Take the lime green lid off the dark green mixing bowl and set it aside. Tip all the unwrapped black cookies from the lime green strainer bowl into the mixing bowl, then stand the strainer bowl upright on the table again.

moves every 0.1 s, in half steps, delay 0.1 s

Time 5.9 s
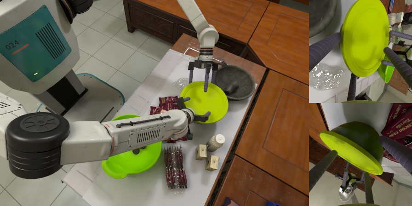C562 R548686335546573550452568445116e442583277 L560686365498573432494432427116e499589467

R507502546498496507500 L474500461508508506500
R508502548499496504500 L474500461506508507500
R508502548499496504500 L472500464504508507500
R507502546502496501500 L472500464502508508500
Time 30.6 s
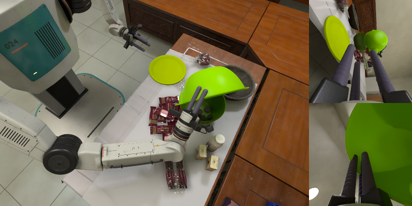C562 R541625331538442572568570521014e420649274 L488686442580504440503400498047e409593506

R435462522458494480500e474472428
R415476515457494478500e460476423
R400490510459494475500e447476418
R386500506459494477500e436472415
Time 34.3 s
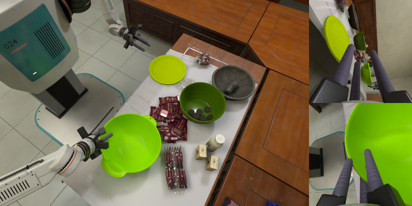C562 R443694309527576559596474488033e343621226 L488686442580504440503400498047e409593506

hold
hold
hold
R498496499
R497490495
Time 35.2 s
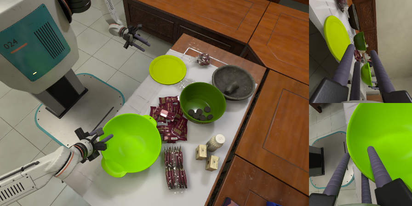C562 R442690307527576559596474488053e340618225 L488686442580504440503400498047e409593506

R484432467e463464501
R484420469e464464503
R485420471
R490436478
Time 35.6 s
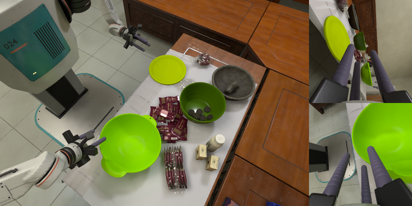C562 R438673298528576559596474488053e330607225 L488686442580504440503400498047e409593506

R495458487
R497480495
hold
hold
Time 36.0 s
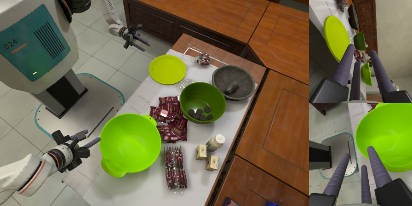C562 R437666296527576559596474488053e328604226 L488686442580504440503400498047e409593506

hold
hold
hold
R500500500
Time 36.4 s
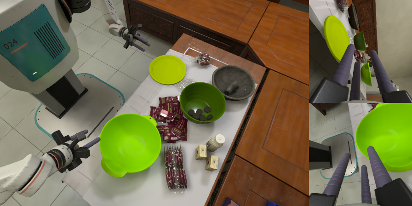C562 R437666296527576559596475488053e328604226 L488686442580504440503400498047e409593506

hold
hold
hold
hold
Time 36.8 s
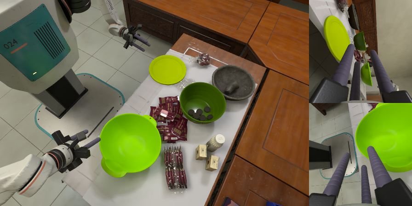C562 R437666296527576559596475488053e328604226 L488686442580504440503400498047e409593506

done
